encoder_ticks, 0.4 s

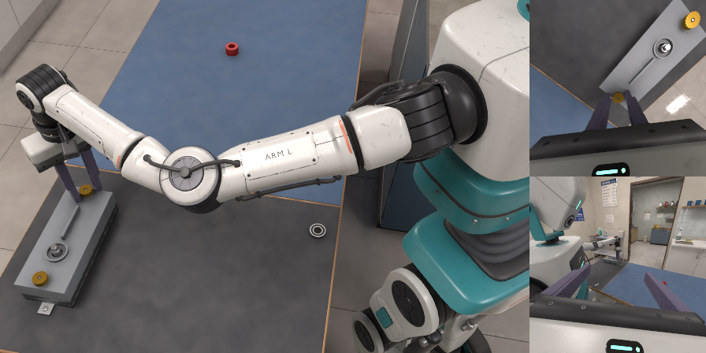R joints 22 47 37 130 -45 89 -5, 275 -197 428, 16 97 -19, 97 -19 -16, 128. L joints 46 67 -25 52 -116 98 165, 414 672 74, 0 0 -100, -19 98 0, 34. Torso joints 403. Base. Camera -312 654 883, 57 -29 -77, -46 -89 0
2293,2584,2472,3527,1535,3064,1990,128,2568,2816,1764,2642,724,3157,3925,34,403,0,0,2048

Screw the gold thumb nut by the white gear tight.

2293,2584,2473,3526,1535,3065,1990,128,2568,2816,1764,2643,724,3157,3926,12,403,0,0,2048
